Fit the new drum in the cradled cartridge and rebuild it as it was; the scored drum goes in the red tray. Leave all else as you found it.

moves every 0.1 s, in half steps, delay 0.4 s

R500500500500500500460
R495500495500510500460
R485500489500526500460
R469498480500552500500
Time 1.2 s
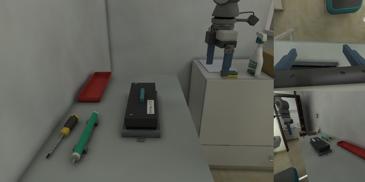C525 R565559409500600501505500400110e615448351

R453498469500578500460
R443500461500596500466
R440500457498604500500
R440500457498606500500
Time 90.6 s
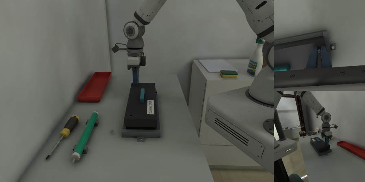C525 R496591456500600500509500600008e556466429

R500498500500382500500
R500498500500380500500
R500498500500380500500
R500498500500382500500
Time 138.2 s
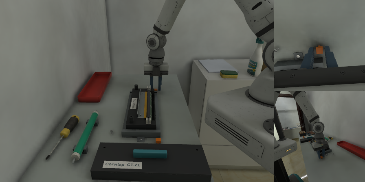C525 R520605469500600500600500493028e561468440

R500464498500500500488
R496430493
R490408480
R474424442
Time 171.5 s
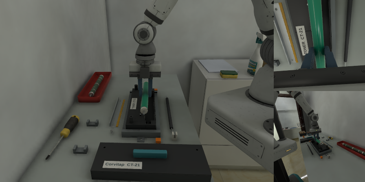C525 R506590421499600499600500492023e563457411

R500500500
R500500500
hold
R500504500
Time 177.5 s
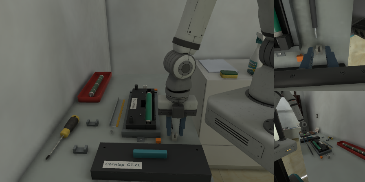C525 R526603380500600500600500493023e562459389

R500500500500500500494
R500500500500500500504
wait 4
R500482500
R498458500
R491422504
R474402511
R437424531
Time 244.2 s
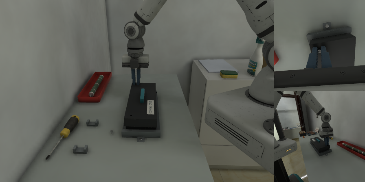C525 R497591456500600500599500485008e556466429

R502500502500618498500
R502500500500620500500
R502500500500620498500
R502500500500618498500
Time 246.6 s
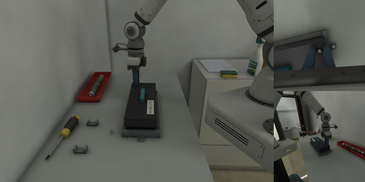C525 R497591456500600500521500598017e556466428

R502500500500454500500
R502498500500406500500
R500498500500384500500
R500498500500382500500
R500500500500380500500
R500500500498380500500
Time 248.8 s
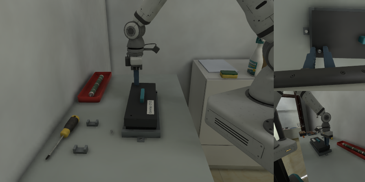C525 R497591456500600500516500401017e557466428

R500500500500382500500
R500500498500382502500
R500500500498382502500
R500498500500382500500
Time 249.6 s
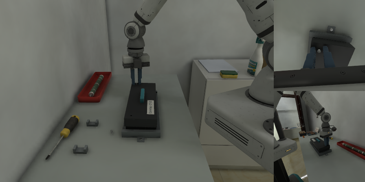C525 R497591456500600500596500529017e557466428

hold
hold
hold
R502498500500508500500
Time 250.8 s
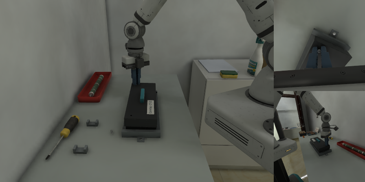C525 R497591456500600500593500537008e556466429

R502500500500620498500
R502500500500618498500
R502500500500618498500
R502500500500618498500
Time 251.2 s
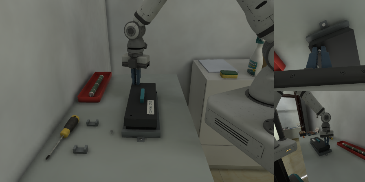C525 R497591456500600500593500464008e556466429

R502500500500620498500
R502500500500620498500
R502500500500618498500
R502500500500618498500
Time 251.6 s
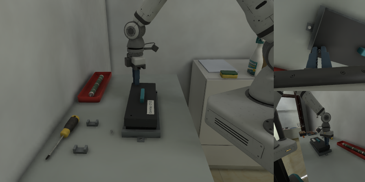C525 R497591456500600500524500403008e556466429

R502500500500618500500
R502500500500618500500
R502500500500618498500
R502500500500620498500
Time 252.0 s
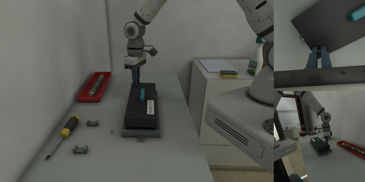C525 R497591456500600500452500412008e556466429

R502500500500620498500
R502500500500618498500
R502500500500618498500
R502500500500618500500
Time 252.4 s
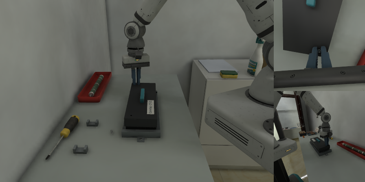C525 R497591456500600500401500489008e556466429

R502500500500618500500
R502500500500616498500
R502500500500606498500
R502500500500586498510
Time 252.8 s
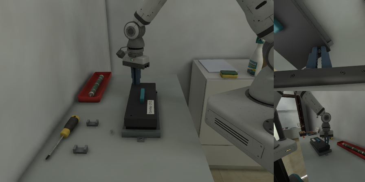C525 R497591456500600500426500567008e556466429

R502500500500552498509
hold
hold
hold
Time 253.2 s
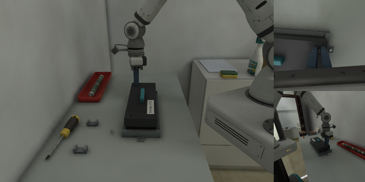C525 R497591456500600500490500599008e556466429

hold
hold
hold
R500500500500452502500
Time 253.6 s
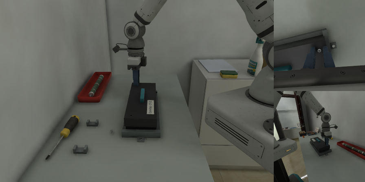C525 R497591456500600500521500598017e556466429

R500498500500406502500
R500498500500384500500
R500500500500382500500
R500500500500380500500
R500500500500382502500
R500500500500382502500
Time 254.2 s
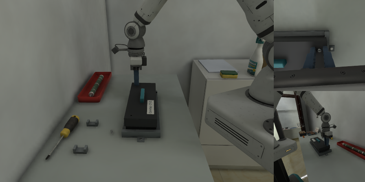C525 R497591456500600500489500599017e557466428

R500500500500382500500
R500500500500380500500
R500500500500380500500
R500498500500382500500
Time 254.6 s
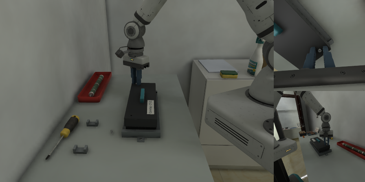C525 R497591456500600500418500557017e557466428

R500498500500382500500
R500500500500382500500
R500500500500382500500
R500500500500382500500
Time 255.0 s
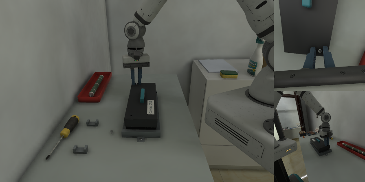C525 R497591456500600500403500476017e557466428

R500500500500380500500
R500500500500380500500
R500500500500382500500
R500500500500382500500
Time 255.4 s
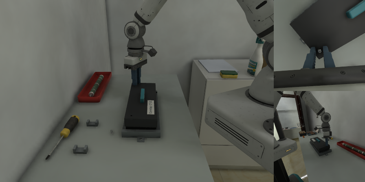C525 R497591456500600500454500411017e556466428

R500500500500382500500
R500498498498382500500
R500500498498382500500
R500500500500380502500
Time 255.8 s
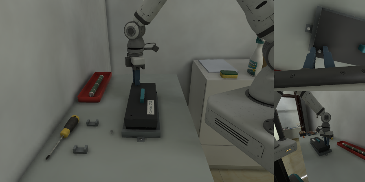C525 R497591456500600500537500407017e556466429

R500500500500380502500
R502498500500382500500
R500500500500384500500
R500500500500396502500
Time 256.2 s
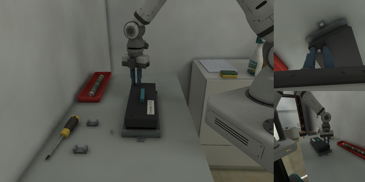C525 R497591456500600500590499456017e556466429

R500500500500414502483
R500498500500448500500
R500500500
hold
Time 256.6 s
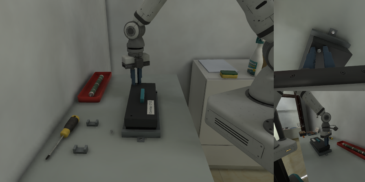C525 R497591456500600500588500548017e556466428

hold
hold
R502500500500508500500
R502500500500548500500
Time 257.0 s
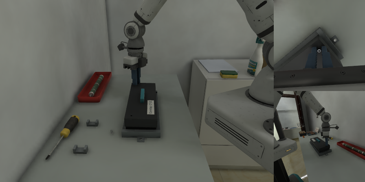C525 R497591456500600500561500579009e556466428

R502500500500590500500
R502500500500614500500
R502500500500618498500
R502500500500618498500
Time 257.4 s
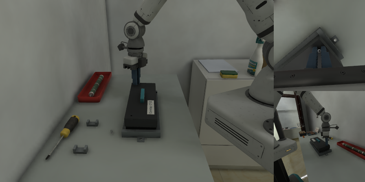C525 R497591456500600500563500578008e556466428

R502500500500618498500
R502500500500620498500
R502500500500620498500
R502500500500618498500
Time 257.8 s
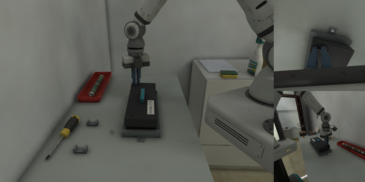C525 R497591456500600500599500517008e557466428

R502500500500618498500
R502500500500618500500
R502500500500618500500
R502502500500618498500
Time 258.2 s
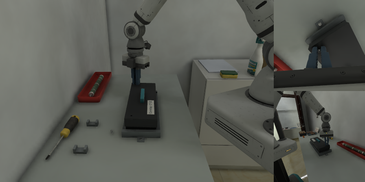C525 R497591456500600500577500436008e556466428

R502502500500620498500
R502502500500620498500
R502502500500618498500
R502502500500618498500
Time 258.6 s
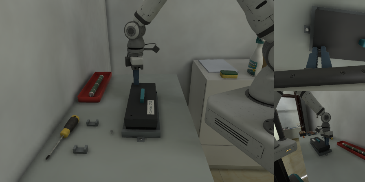C525 R497591456499600500503500400008e557466428

R502502500500618500500
R502502500500618500500
R502502500500618500500
R502502500500620498500
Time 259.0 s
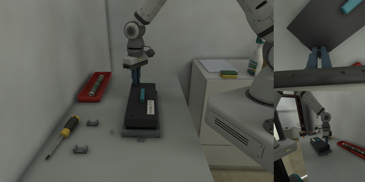C525 R497591456500600500427500432008e556466428

R502502500500620498500
R502502500500618500500
R502502500500618500500
R502502500500618500500
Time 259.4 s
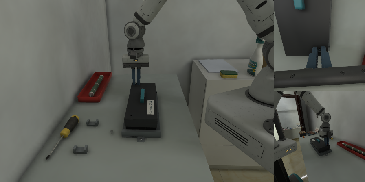C525 R497591456500600500400500510008e556466428

R502502500500616498500
R502502500500606498500
R502502500500586498510
R502502500500552500509
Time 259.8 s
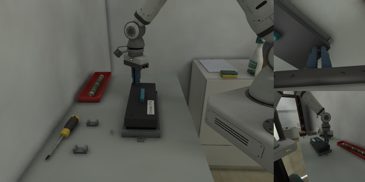C525 R497591456500600500442500581008e556466428

hold
hold
hold
hold
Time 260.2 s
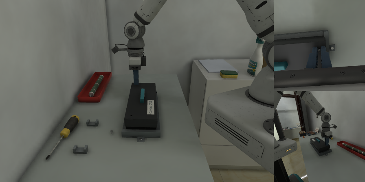C525 R497591456500600500513500599008e556466429

R500500500500452500500
R500498500500404500500
R498498500500382500500
R498498500500382500500
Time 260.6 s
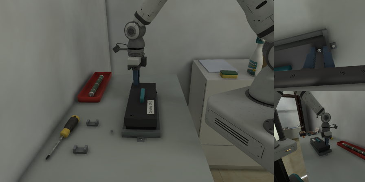C525 R497591456500600500522500598017e556466428

R500500500500382500500
R500500500498380500500
R500500500498380500500
R500500500500382502500
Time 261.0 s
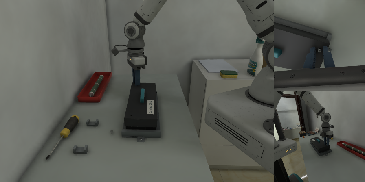C525 R497591456500600500459500591017e556466428

R500500500500382502500
R500498500500382500500
R500500500500382500500
R500500500500382500500
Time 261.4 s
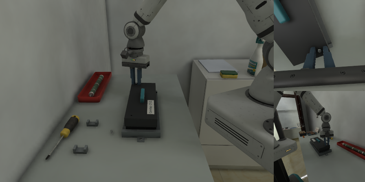C525 R497591456500600500408501539017e556466429

R502500500500380500500
R500500500500380500500
R500500500500382500500
R500498500500382500500
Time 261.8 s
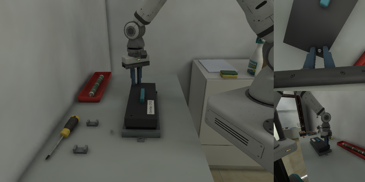C525 R497591456500600500415500447017e556466428

R500498500498382500500
R500500500498382500500
R500500500500382502500
R500500500500380502500
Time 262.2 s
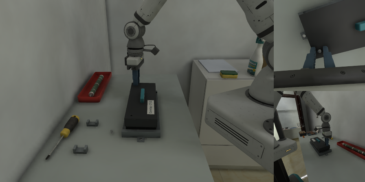C525 R497591456500600500484500401017e556466428

R500500500500380502500
R500500500500382500500
R500500500500382500500
R500500500500382500500
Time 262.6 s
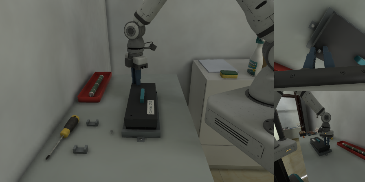C525 R497591456500600500555500417017e556466429

R500500500500382502500
R500500500500384502500
R502498498500394500500
R502500500500414500483
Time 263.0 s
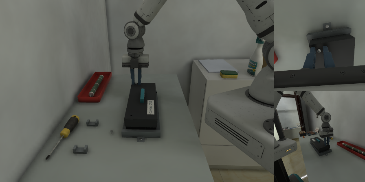C525 R497591456500600500600500498017e556466429

R500500500500448500500
hold
hold
hold
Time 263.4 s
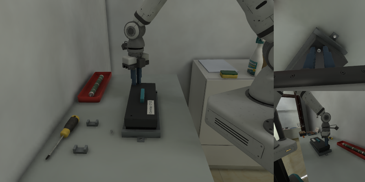C525 R497591456500600500578500563017e556466428

hold
R500500500500508500500
R500500500500548500500
R500500500500590500500
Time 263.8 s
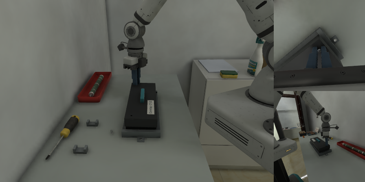C525 R497591456500600500561500579008e556466428

R500500500500614500500
R500500500500618500500
R502500500500618500500
R502500502500618498500
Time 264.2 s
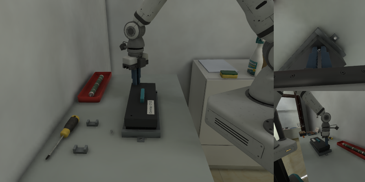C525 R497591456500600500577500564008e556466428

R502500502500618498500
R502500502500618498500
R502500502500620498500
R502500500500620498500
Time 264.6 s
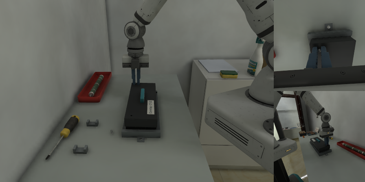C525 R497591456499600500599501485008e556466428

R504500499500618498500
R504500499500618498500
R504500499500618498500
R504500499500618498500
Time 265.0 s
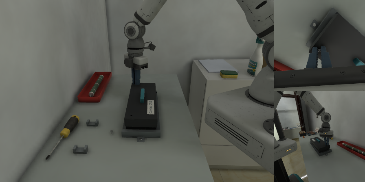C525 R497591456500600500562500422008e556466429

R504500499500618498500
R504500499500620498500
R504500497500620498500
R504500497498618498500
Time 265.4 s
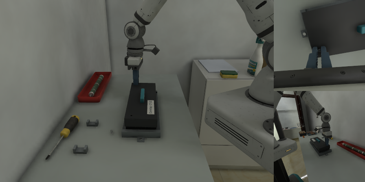C525 R497591456499600500472500404008e556466428

R504500497498618498500
R502500498500618498500
R502500498500618498500
R502500498500618498500
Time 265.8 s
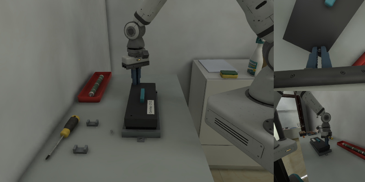C525 R497591457500600501414500449008e556466428

R502500498500620500500
R502500498500620500500
R502500498500618500500
R500500498500616500500
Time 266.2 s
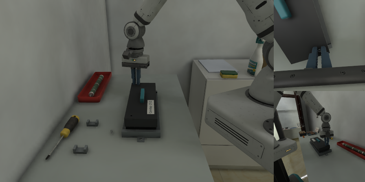C525 R497591456500600500409500541008e556466429

R500500500498606500500
R500500500498586500500
R500500500500552498500
hold
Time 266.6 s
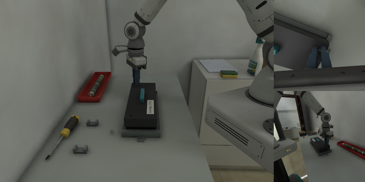C525 R497591456500600500461500592008e556466428

R500500500500504500500
hold
hold
R500500500500500500512
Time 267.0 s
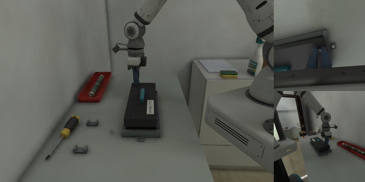C525 R497591456500600500521500598008e556466428

hold
hold
hold
R500498500
R500484500
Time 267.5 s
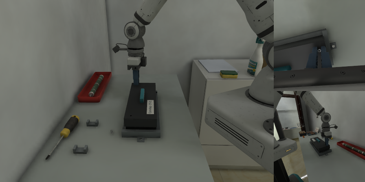C525 R497591456500600500522500598008e556466428

R499468496500492500500
R494460479500460500500
R485462456500426500500
R480474441500400500500
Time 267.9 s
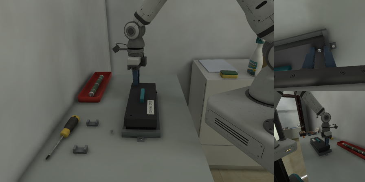C525 R497591456500600500522500598020e556466428

R479490437498388500500
R479498435498384500500
R479500435498384500500
R478500433500384500500
